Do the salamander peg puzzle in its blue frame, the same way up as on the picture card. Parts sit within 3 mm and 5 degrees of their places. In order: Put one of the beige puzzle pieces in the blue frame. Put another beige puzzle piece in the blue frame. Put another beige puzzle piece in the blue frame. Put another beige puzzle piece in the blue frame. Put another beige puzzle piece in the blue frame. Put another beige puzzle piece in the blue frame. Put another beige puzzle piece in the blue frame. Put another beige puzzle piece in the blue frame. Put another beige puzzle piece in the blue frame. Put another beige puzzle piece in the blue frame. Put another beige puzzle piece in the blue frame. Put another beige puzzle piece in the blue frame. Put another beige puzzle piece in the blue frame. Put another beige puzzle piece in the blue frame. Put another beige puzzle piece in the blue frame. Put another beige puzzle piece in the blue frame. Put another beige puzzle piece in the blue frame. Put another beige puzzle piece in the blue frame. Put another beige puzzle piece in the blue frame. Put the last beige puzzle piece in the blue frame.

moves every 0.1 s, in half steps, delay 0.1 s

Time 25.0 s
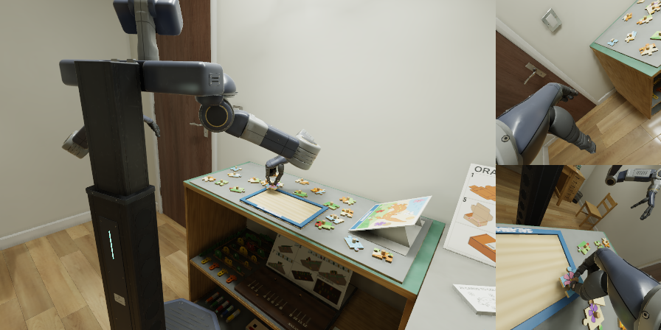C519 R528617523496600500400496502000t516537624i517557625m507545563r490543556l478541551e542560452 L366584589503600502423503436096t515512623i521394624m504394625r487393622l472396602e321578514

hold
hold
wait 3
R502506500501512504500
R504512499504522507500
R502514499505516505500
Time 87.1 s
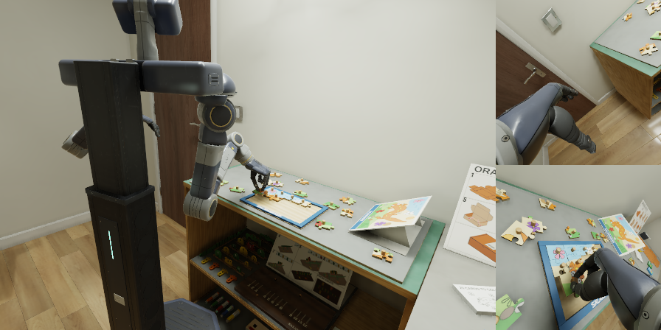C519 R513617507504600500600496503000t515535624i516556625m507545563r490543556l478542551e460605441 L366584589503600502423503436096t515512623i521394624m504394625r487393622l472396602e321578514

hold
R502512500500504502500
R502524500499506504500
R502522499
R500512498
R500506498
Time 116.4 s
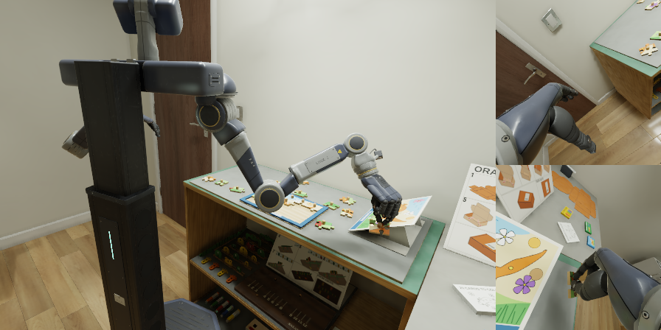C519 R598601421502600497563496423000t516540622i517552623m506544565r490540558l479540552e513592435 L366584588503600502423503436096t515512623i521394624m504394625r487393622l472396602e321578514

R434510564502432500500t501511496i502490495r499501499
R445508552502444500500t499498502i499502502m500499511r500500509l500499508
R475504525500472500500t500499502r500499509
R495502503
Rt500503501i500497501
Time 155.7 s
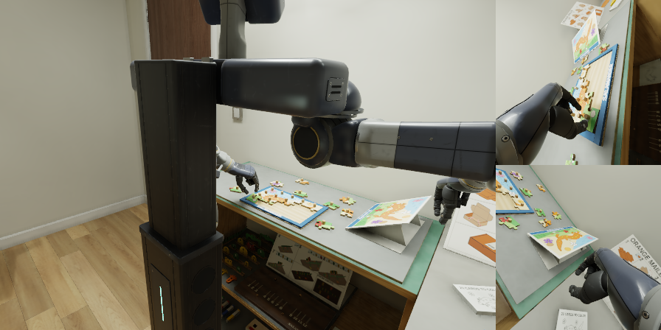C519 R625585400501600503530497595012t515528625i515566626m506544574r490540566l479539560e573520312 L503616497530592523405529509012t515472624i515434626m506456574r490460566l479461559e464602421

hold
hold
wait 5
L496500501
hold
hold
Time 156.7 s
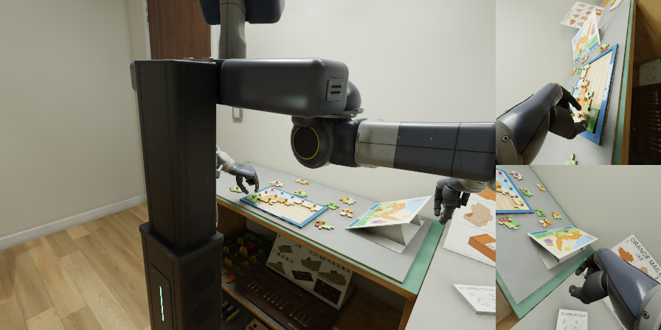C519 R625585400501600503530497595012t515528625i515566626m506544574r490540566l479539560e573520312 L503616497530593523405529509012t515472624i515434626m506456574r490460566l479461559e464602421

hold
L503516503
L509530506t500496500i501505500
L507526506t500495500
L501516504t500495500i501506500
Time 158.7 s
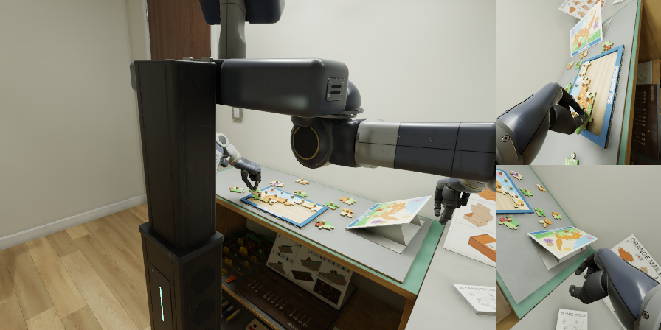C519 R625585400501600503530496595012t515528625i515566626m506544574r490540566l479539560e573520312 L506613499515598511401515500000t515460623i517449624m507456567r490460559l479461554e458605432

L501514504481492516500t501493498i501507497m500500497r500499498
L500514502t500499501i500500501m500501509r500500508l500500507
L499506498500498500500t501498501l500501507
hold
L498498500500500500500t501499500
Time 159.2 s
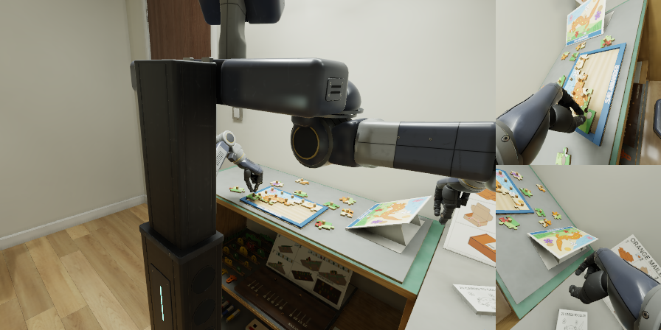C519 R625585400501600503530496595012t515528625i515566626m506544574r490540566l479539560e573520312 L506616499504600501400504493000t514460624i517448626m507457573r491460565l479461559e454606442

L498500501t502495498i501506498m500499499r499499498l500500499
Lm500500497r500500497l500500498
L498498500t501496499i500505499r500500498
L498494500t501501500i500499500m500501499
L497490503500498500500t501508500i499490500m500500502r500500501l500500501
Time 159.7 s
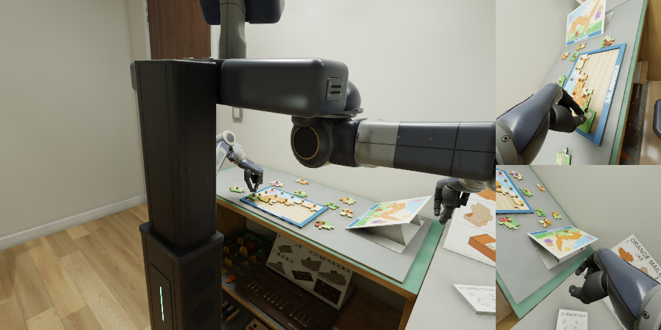C519 R625585400501600503530497595012t515528625i515566626m506544574r490540566l479539560e573520312 L506615499504600500400504494000t514460624i517449626m507457572r490460564l479461558e454606442

L500490508500494500500t501511500i498483501r500500502l500500502
L501494513500490500500i498485500
L499504510500492500500t500506500i499492499
L499512506500496500500i500498499
L500512502500498500500
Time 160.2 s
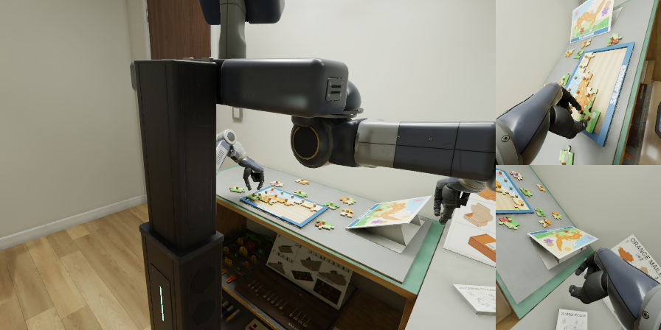C519 R625585400501600503530497595012t515528625i515566626m506544574r490540566l479539560e573520312 L506615502504600501401504488011t515471624i515435625m507457574r490460566l478461559e453607444

L498508501
hold
hold
L498512500
L498522500t500496500i500503500
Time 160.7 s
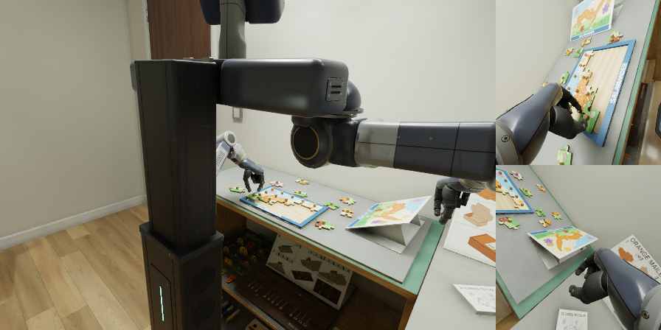C519 R625585400501600503530497595012t515528625i515566626m506544574r490540566l479539560e573520312 L506616502504600501401504487011t515472624i515434625m507457574r490460566l478461559e454607443

L496520499t500495500
L496514499t500495500i500503500
Lt500496500i500504500
L498502501t500496500
Lt500496500i500504500
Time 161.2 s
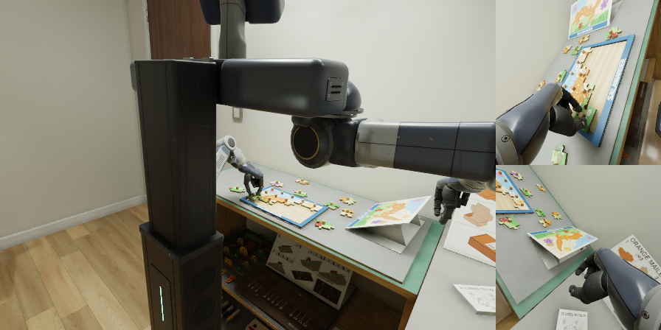C519 R625585400501600503530497595012t515528625i515566626m506544574r490540566l479539560e573520312 L506621502504600501401504487004t515466624i515438625m507457574r490460566l478461559e455606439

L498500500t500496500i501504500
Lt500500499i500501500
Lt500494498i501506498m500500499r500500499l501500499
Lt501487495i502512495m500500497r500500497l501500497
L498494500t502483494i503515494
L496486499m500500497r500500497
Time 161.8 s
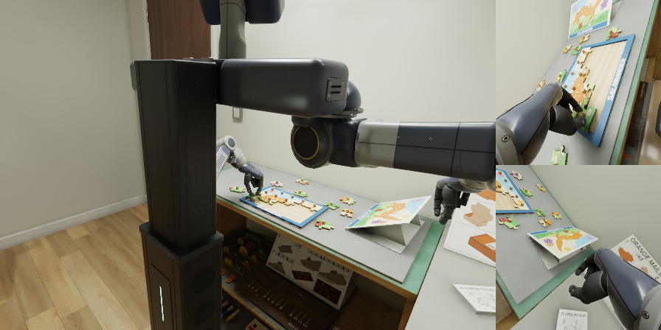C519 R625585400501600503530497595012t515528625i515566626m506544574r490540566l479539560e573520312 L506621502504600501401504487000t515464624i516442625m507457573r490460565l479461558e455606439

L497474497500498500500m500500497r500500497l501500498
L497466495500496500500m500500497l501499498
L496472491500494498500m500500497r500500497l501499498
L495486488499492498500m500500497r500500497l500500498
L494504490
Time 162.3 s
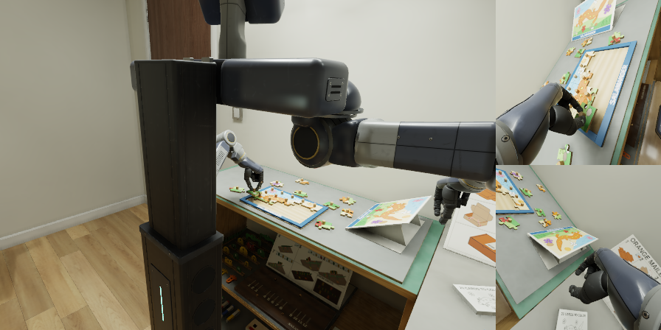C519 R625585400501600503530497595012t515528625i515566626m506544574r490540566l479539560e573520312 L506614501504600501401504485000t515463624i517442625m507456568r491460561l480460555e454606441

L495514495500498500500m500500497r499499497l500500498
L496512499
L498506501
L498502501m500499498r500499499l500499499
hold
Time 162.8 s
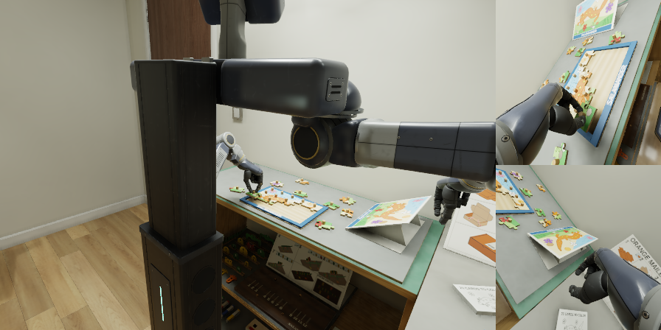C519 R625585400501600503530497595012t515528625i515566626m506544574r490540566l479539560e573520312 L506616500504600501402504482000t515463624i517442625m507456564r490459557l479460552e455606438

L498500500
Lt503485495r500498499l500499499
hold
hold
hold
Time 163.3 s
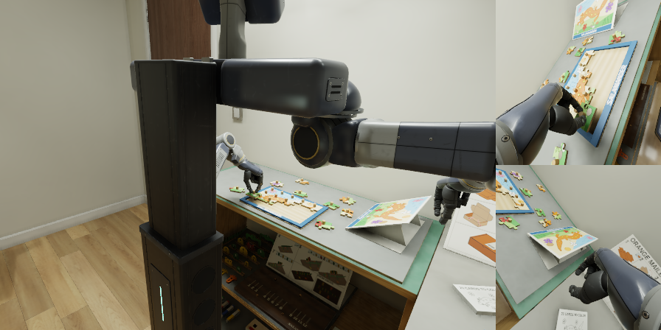C519 R625585400501600503530497595012t515528625i515566626m506544574r490540566l479539560e573520312 L506617500504600501402504482000t516463624i517442625m507455563r490457556l478459551e455606437

L495508497502498500500
L493514494504498499500
L495516497
L496514499
L498510501
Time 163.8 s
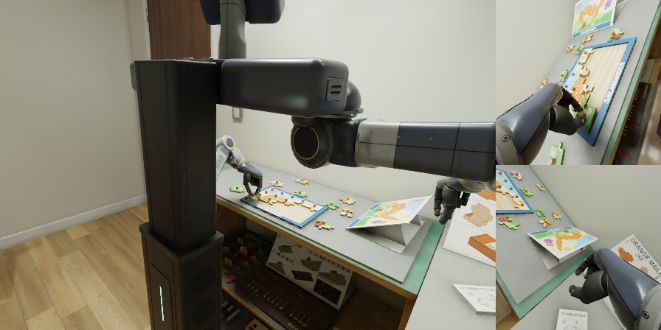C519 R625585400501600503530496595012t515528625i515566626m506544574r490540566l479539560e573520312 L505620499504600503402505481000t516463624i517442625m507455563r490457556l478458551e456606433

L498508500
L496508499
L496508499
L498510500
L498512501
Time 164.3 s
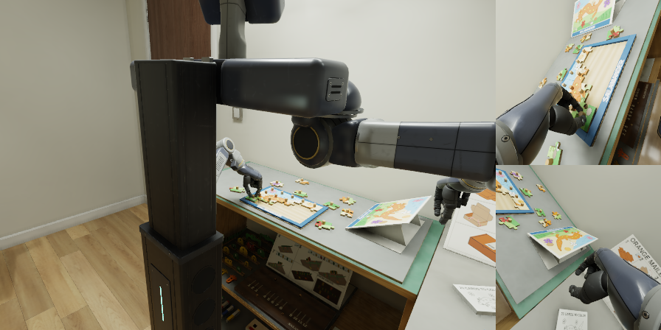C519 R625585400501600503530496595012t515528625i515566626m506544574r490540566l479539560e573520312 L505621499505600503402505481000t516463624i517442625m507455563r490457556l478458551e457605431

L498512501
hold
hold
L498502501
L498494501
L498492500
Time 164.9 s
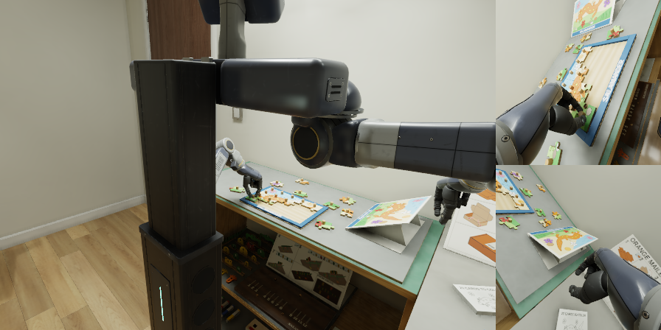C519 R625585400501600504530496595012t515528625i515566626m506544574r490540566l479539560e573520312 L505621499505600503402505481000t516463624i517441625m507455563r490457556l478458551e457605432

L496490499
L497492497
hold
L498498500
hold
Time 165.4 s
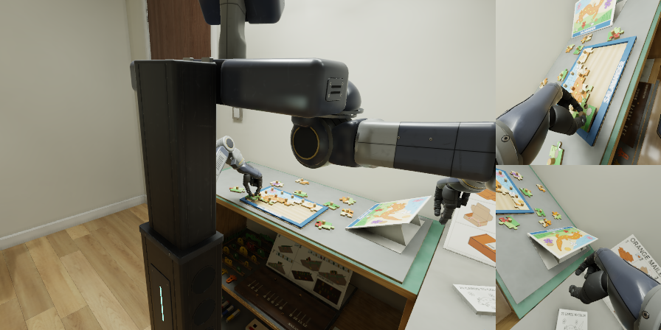C519 R625585400501600503530496595012t515528625i515566626m506544574r490540566l479539560e573520312 L505620499504600503402505481000t516463624i517441625m507455563r490457556l478458551e456605432

hold
hold
hold
L498502501500506500500
L497504503500510502500
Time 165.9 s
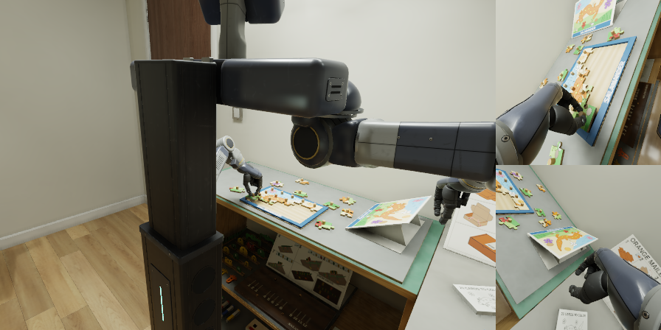C519 R625585400501600503530497595012t515528625i515566626m506544574r490540566l479539560e573520312 L505620499504600503402505481000t516463624i517441625m507455563r490457556l478458551e456605433

L497506503500508502500
L498508500
L498508500
L498508500
L498508500
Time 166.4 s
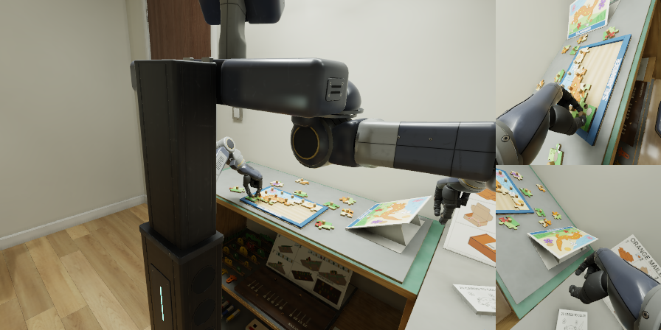C519 R625585400501600503530497595012t515528625i515566626m506544574r490540566l479539560e573520312 L505621499503600502401504487000t516463624i517442625m507455563r490457556l478458551e456606434

L498510501
hold
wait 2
Lt503489496i501511496
L498498500t501496499i500504499
L498496500t500501500i500499500
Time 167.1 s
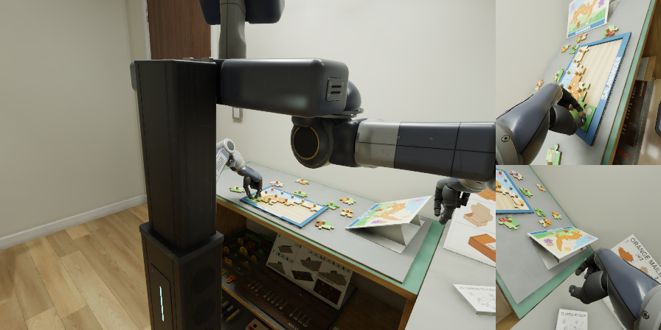C519 R625585400501600503530497595012t515528625i515566626m506544574r490540566l479539560e573520312 L505623500503600502401504486000t517463624i517441625m507455563r490457556l478458551e456606434

L498494500t499502500i500498500
L496490499t499503500i500497500
L496482499t500504500i500496500
L492464506500496500500
L484452514500488500500t499505500i499498500m500501505r500502504l500501504
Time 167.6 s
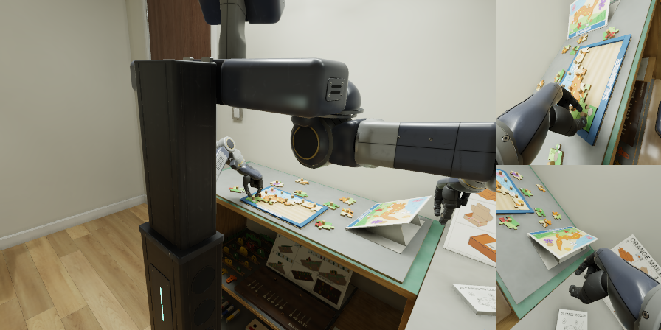C519 R625585400501600503530497595012t515528625i515566626m506544574r490540566l479539560e573520312 L505621499503600502401504486005t516467624i517438625m507455563r490457556l478458551e456606435

L464462534499472498500i499499500m500502507r500501504l500501503
L444478556499456498500i499499500m500501509r500502507l501502506
L430488571500446500500m500502504l500500503
L422496577500440500500i499499500m500500502r500500504l500500503
L419500580500436500500m499500502r500500502l500500502
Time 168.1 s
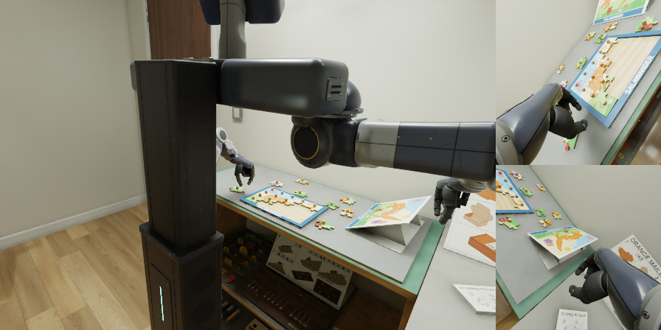C519 R625585400501600503530497595012t515528625i515566626m506544574r490540566l479539560e573520312 L494612511503600503410504456010t515471624i516435625m507457571r490459562l479460556e455606441

L419500582500434500500t500501500r500500502
L419500582500436500500
L419500580500436500500m500499501r500500502l500500501
L419500580500436500500m500499501e479496542
L421500581500436500500
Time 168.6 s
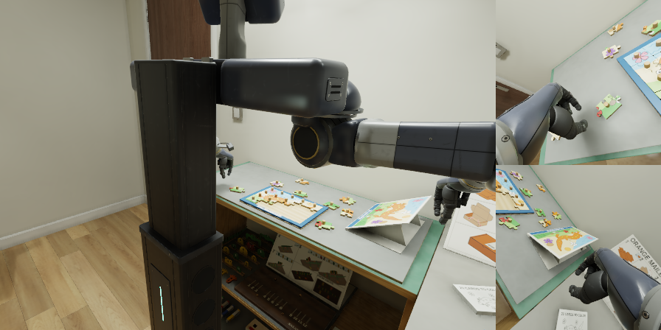C519 R625585400501600503530497595012t515528625i515566626m506544574r490540566l479539560e573520312 L473612534502600503452504412011t515472624i515434625m506457573r490459565l478460558e453606449

L421502581500436500500l501501501
L427504576502440500500
L442514557502454500500
L461524540502468500500
L480528520500484502500
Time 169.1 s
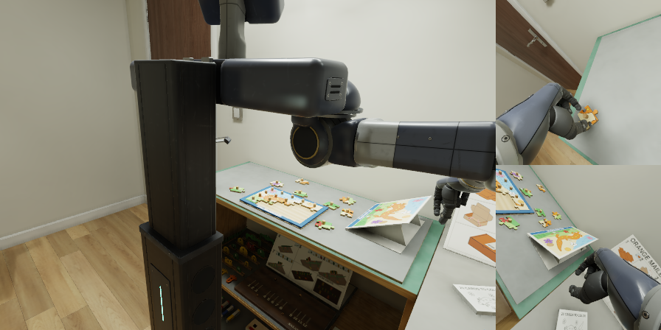C519 R625585400501600503530497595012t515528625i515566626m506544574r490540566l479539560e573520312 L454613553501600503502503400012t515472624i515434625m506457574r490459566l479461560e448604461

L495526505500494502500
L498518500
L498510500
hold
hold
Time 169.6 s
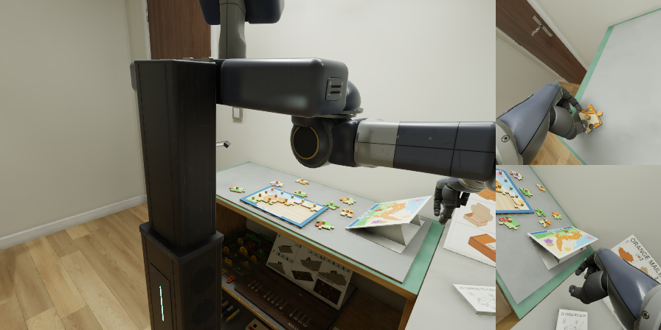C519 R625585400501600503530497595012t515528625i515566626m506544574r490540566l479539560e573520312 L450620557499600503513503401012t515472624i515434625m506457574r490459566l479461560e448605461

hold
hold
L500500498
hold
L500500498
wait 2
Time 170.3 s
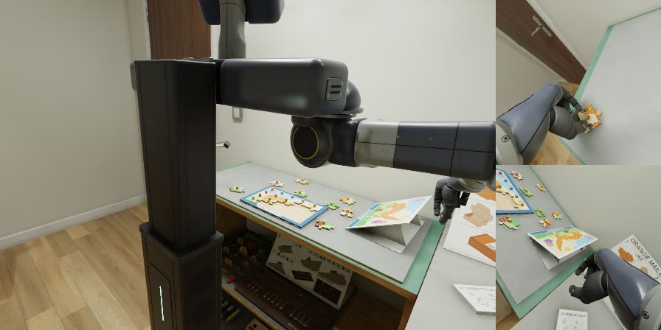C519 R625585400501600503530497595012t515528625i515566626m506544574r490540566l479539560e573520312 L451620557499600503513503401012t515472624i515434625m506457574r490459566l479461560e448605461

hold
L498510500
L500522500t500497500i500503500
L500522498t500496500i500504500
L499514498i500504500
L498508500t500497500i501504500
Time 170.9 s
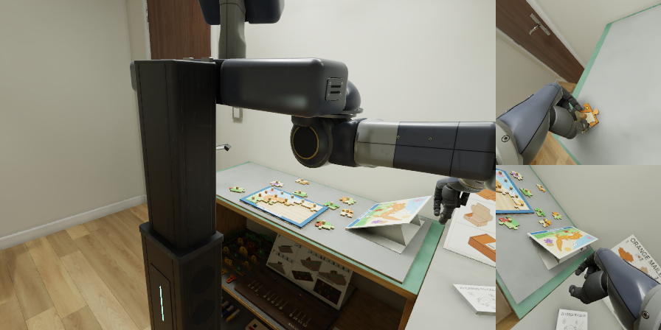C519 R625585400501600503530497595012t515528625i515566626m506544574r490540566l479539560e573520312 L451623557499600503513503401009t515470624i515436625m506457574r490459566l479461560e449605459

Lt500497500i501504500
Li500504500
L498498500t500497500i500504500
Lt500497500i500504500
Lt499500500i500501500
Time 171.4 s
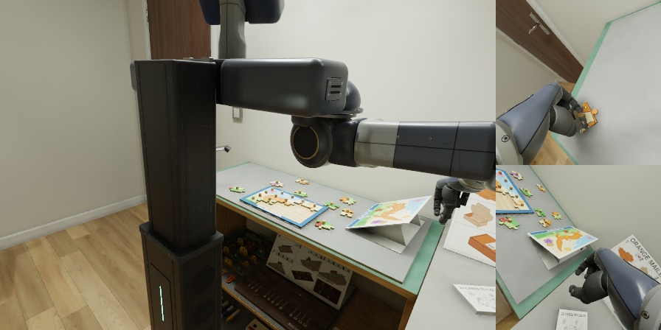C519 R625585400501600503530497595012t515528625i515566626m506544574r490540566l479539560e573520312 L451624557499600503513503401002t515466624i516441626m506457574r490459566l479461560e449605459

L498498500t500494498i501507498m500500499r500500499l500500499
L498490500t501488496i502513495m500500497r500500497l500500497
L499476498t502483494i503516493
L506456493500506500500m500500497r500500497l501500497
L518444486500514500500t502483494i503515494m500500497r500500497l501499497
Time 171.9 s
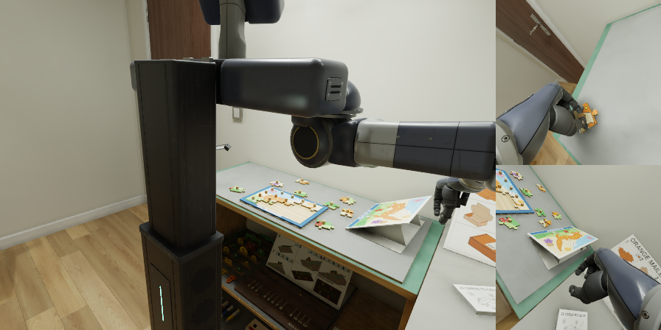C519 R625585400501600503530497595012t515528625i515566626m506544574r490540566l479539560e573520312 L451622557499600503513503401000t515465624i516444625m506456572r490459564l479461557e449605459

L541454469500532500500m500500497
L564474452500548500500t502486496i502513496m500500497r500500497l500500498
L579490442500560500500t502485495i501515494m500500497r499500497l500500498
L586498437500566500500t503484495i502516494m500500497l500500498
L589500436500566498500m500500497r500499497l500499498
